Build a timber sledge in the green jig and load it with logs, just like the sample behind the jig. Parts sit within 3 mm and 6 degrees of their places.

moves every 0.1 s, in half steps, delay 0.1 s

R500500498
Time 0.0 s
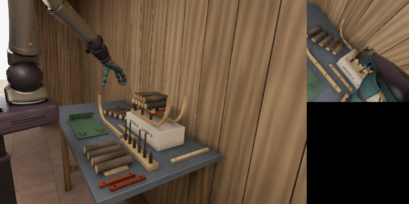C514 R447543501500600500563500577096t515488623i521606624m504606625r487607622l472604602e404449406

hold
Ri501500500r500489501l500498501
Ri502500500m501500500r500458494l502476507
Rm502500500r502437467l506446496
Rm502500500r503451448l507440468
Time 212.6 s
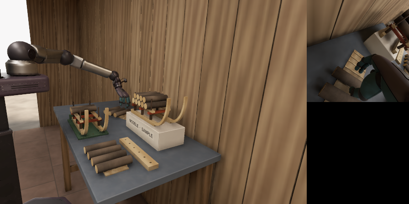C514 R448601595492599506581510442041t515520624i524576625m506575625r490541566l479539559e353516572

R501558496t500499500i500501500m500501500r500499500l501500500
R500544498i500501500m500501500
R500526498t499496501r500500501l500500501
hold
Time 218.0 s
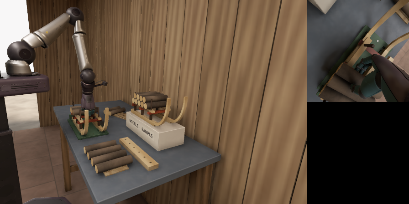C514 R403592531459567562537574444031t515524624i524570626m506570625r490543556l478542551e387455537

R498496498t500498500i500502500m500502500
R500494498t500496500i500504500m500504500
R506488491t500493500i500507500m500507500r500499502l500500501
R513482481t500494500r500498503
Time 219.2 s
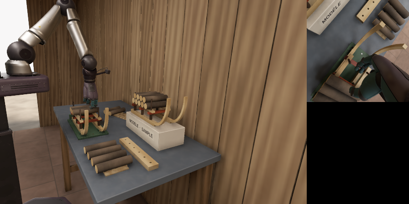C514 R415572512465576554542565437045t514517624i524577626m506577626r490541565l479539560e378443530

R562468394484500491500r500499501
R564478391484498489500
R566486391484498489500e545506462
R566492391484500489500e551508457
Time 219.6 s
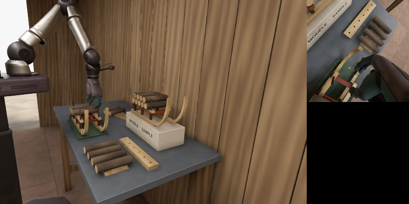C514 R427568493469583546546556431045t514517624i524577626m506577626r490540566l479539560e384444526

R566498391484500489500e552508445
R565502389484500489500e555514448
R564506391485500489500e556522452
R564510391484500489500e555524448
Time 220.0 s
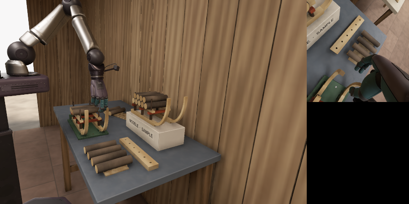C514 R439568473474589538549546426045t514517624i524577626m506577626r490540566l479539560e394447516

R564514393483500487500e553524440
R564516391483500487500
R562520394483500487500
R562526394484500489500e554540442
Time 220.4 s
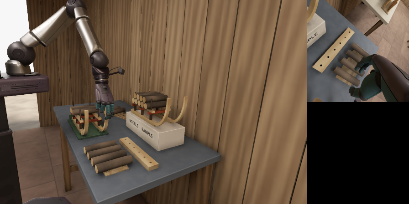C514 R451572453480594529552535422045t514517624i524577626m506577626r490540566l479539560e403452506

R561534396484500489500e552544434
R559542398485500489500e549548429
R554554405485500487500e547556431
R550566414483500487500e546562436
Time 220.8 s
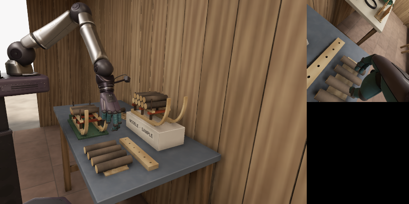C514 R463579434486597520554524419045t514517624i524577626m506577626r490540566l479539560e412461494

R541578430483500487500e544568444
R529582449485500489500
R514574471490500492500
R505556487493500493500
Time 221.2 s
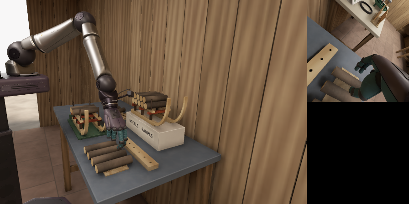C514 R469593423492599511555514418045t514517624i524577626m506577626r490540566l479539560e419472486

R502532498495500495500e509520486
R498514500
hold
hold
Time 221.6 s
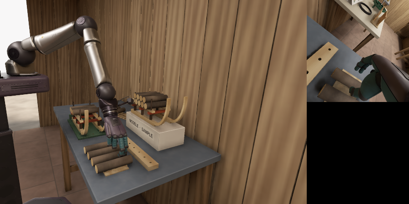C514 R470598423494599509556511418045t514517624i524577626m506577626r490540566l479539560e421475484

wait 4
R496498503
hold
hold
hold
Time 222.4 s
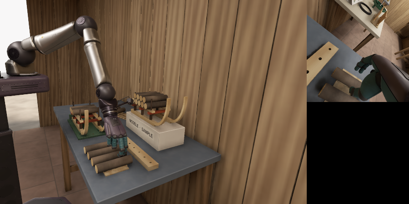C514 R469598423494599509556511418045t514517624i524577626m506577626r490540566l479539560e421475484

hold
R498514498t501503500i500497500m500498500
R498534498t501510499i500494499m500495499r500500499l500500498
R497554496t501504499i500497499m500498499r500499500l500500499
R498560498t500499500i500501500m500499500r500500501l500499500
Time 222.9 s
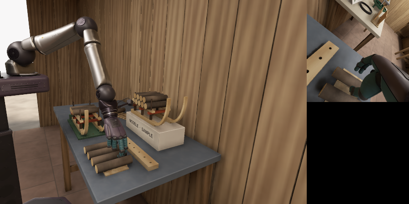C514 R469602423494599509556511418036t515522624i524572625m506574625r490540565l479539559e422479482

R498556498m500501501r500500501
R496544501l500500501
R498526500
hold
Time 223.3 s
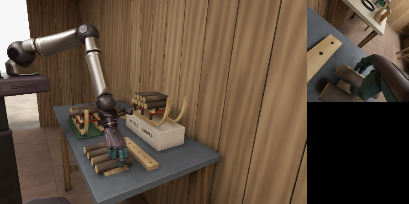C514 R469611423494599509556511418040t515520624i524574625m506574626r490540566l479539560e424485480

hold
hold
Rt500505500i500495500m500494500
hold
Ri500495500m500494500
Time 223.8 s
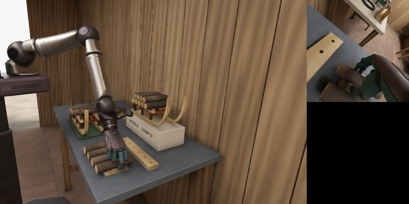C514 R469612423494599509556511418035t515522624i524572626m506571626r490540566l479539560e424486480

Rt500499500m500499499
Rt500508498i499496499m500495498r500500499l500500499
Rt501518496i499493498m500492497r500500497l501500497
R498496500t502525493i499490497m500489496
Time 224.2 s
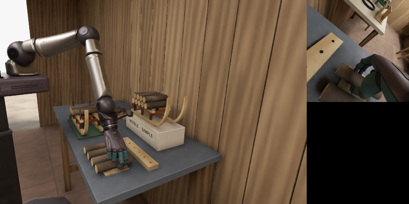C514 R469612423494599509556511418032t515522624i523569625m506569625r490540566l478539559e424486480

R498484500r500500497l501501497
R498466500i499489497m500488496r500500497l501500497
R495440503502500502500t502522494r500500497l500500498
R493418506507500505500m499488496r500500497l500500498
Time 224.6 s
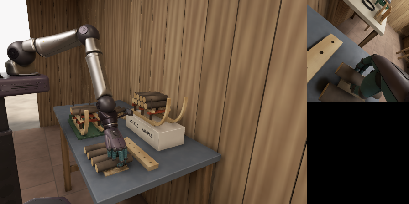C514 R469609423494599509556511418030t515524624i524569625m507569625r490540561l479539555e423481481

R487402515510498508500
R480396524512500510500r500501497l500501498
R473398540512500510500
R466404552514500509500
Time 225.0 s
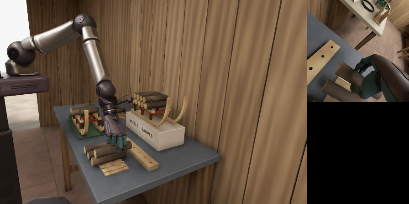C514 R467592426490598515555518419030t515524624i524569625m506569625r490540558l479540553e417467486

R456412566514500509500r499501499l500501498
R450418577515500511500
R444428587515500511500
R441436593515500511500r500501499
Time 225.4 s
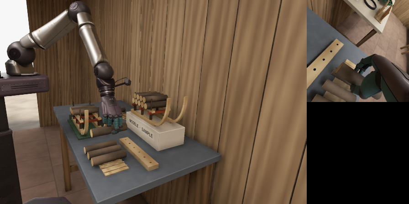C514 R460576439484596523554528421030t515524624i524569625m506569625r490541557l478541551e408454494

R436446597515500511500
R434454599515500511500
R433462603515500511500
R433468603515500511500
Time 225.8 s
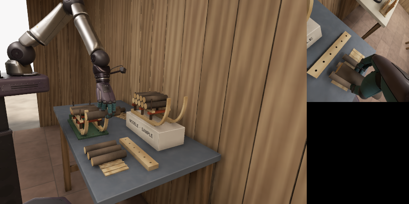C514 R449567457478593531552538423030t515524624i524569625m506569625r490542556l478541551e396444504

R434474605515500511500
R433478603515500511500
R432482606515500511500
R432486606516500511500
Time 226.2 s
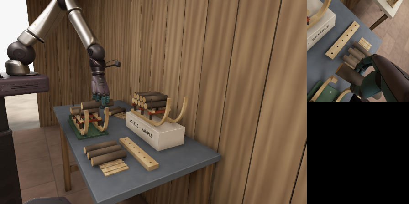C514 R437562476473588539549548427030t515524624i524569625m506569625r490542556l478541551e385438510

R432492606516500511500
R432498606515500511500
R434508605514500509500
R435516603514500509500
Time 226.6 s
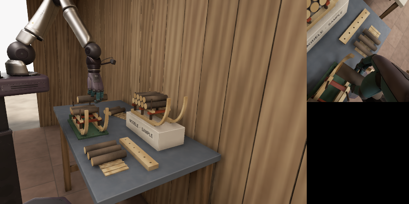C514 R425561496467582547545557432030t515524624i524569625m506569625r490542556l478541551e375434514

R439530594514500509500
R446542584514500509500
R453556571512500510500
R461568559512500510500
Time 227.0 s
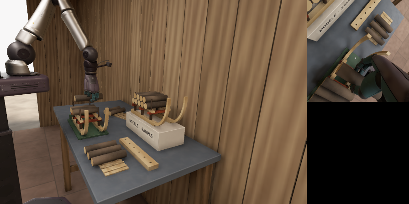C514 R414567513463576553542565437030t515524624i524569625m506569625r490542556l478541551e376435517

R470580543512500508500
R479586529512500508500
R489576515509500506500
R493558506507500505500
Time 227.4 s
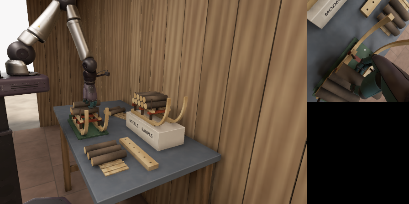C514 R409581521459570558538571441030t515524624i524569625m506569625r490542556l478541551e389444517

R496532501
R498514498
hold
hold
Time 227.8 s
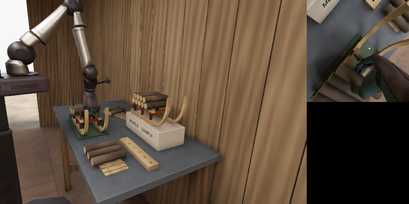C514 R409587522458568560537573443030t515524624i524569625m506569625r490542556l478541551e394447516

hold
hold
hold
R499498496
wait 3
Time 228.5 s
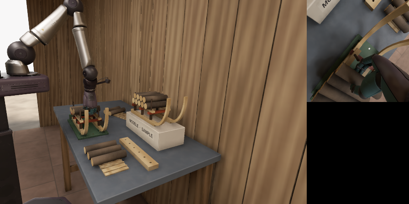C514 R409587521458568560538573443030t515524624i524569625m506569625r490542556l478541551e394447516

R498512500
R495526505502502500500e527516482
R495530505e532520475
R495524505e525514474
R495512505e517508482
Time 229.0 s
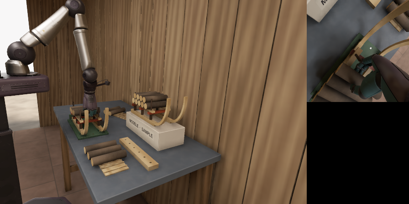C514 R408591522458568561537573443030t515524624i524569625m506569625r490542556l478541551e399450513

R495506505e510504488
R496502503e505500493
hold
hold
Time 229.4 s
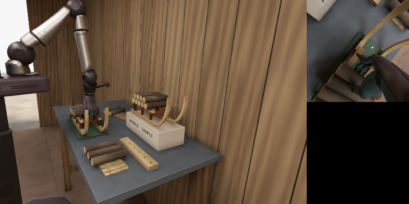C514 R408592523458568561537574443030t515524624i524569625m506569625r490542556l478541551e400450511

Rt501518496i499492499m500492498r500501500
R498498498t500506499i500497500m500497500
R498496498t500499500i500501500m500501500r500499500
R500494498t500497500i500503500m500503500r500499500
R506488489t500495500i500505500m500505500
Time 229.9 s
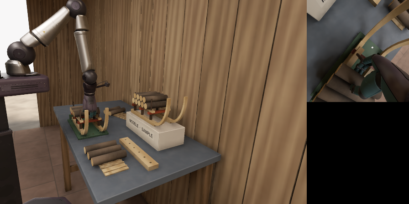C514 R408592523458568561537573443033t515522624i524570625m506570626r490542556l478541551e399450511

R512480479t500493500i500509500m500509500r500500503l500500503
R517466472498500498500t500495500i500506500m500506500r500499504l500499503
R522452467495500497500m500503499r500499507l501498506
R525434460491498494500l500499504
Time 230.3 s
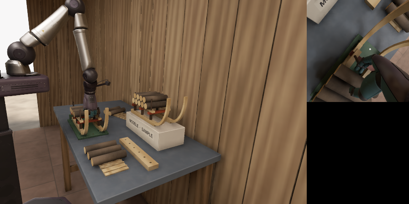C514 R410588520459569560538573443048t515516624i524578626m506578626r490541560l478541554e395446511

R529422451488498490500r500499504l500500503
R533422442486500491500r500500502l500500502
R539430433486500491500r500500502
R546442423484500489500
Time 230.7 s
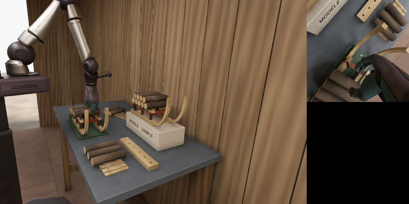C514 R416575511462575555541566438048t515515624i524578626m506578625r490540565l478540558e384438512

R552454414484498489500l501500501
R558466405483500487500
R563480396483500487500
R566492391481500487500
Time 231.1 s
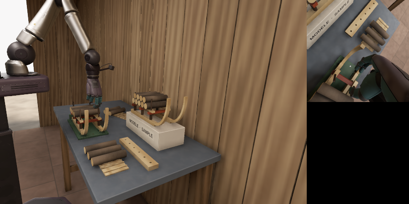C514 R426567495468582547546557431048t515515624i524578626m506578625r490540566l479540559e383437511

R565504387481500487500
R565514389481500486500
R563522387481500486500
R563530389479500486500
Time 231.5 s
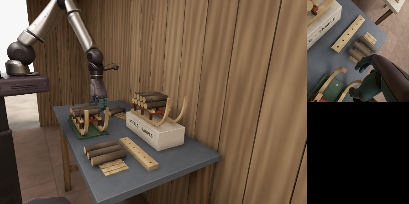C514 R438569475475590537550545426048t515515624i524578626m506578625r490540566l479540559e392442507

R562534392479500486500
R562540394481500486500
R561546396481500486500
R557556399481500486500
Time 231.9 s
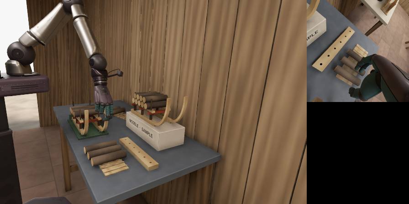C514 R450575455482595525553531421048t515515624i524578626m506578625r490540566l479540559e404450500

R552564406481500486500
R544576424481500486500
R533582442483500485500
R520574465485500489500
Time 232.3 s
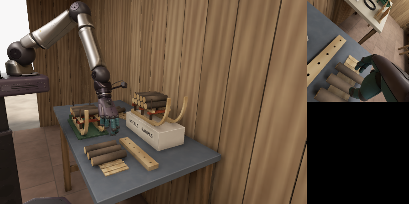C514 R459587438489598514555518419048t515515624i524578626m506578625r490540566l479540559e414463492

R509558482490500492500
R501534494
R498516500497500496500
hold
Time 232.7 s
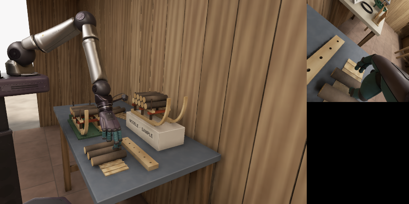C514 R462597434493599509556511418048t515515624i524578626m506578625r490540566l479540559e418469490

hold
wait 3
R496498501
hold
hold
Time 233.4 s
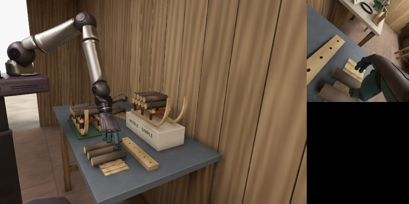C514 R462598435494599508556510418048t515515624i524578626m506578625r490540566l479540559e418470490

hold
R496514501t500504500i500496500m500496500
R496532499t501509499i499495499r500500499
R496554499t500503500i500497500r499500500
R498562498t500510498i500495499m500496499r500500499
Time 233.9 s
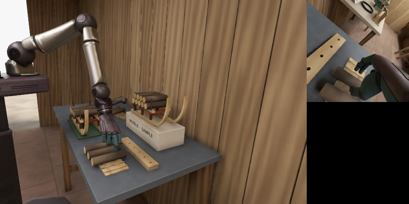C514 R461602435494599508556510418038t516521624i523574625m506575625r490540566l479540559e420473489

R498558500t499498500i500500501m500500501r500500501
R498546500i500501500
R498526500t500495501
Ri500501500
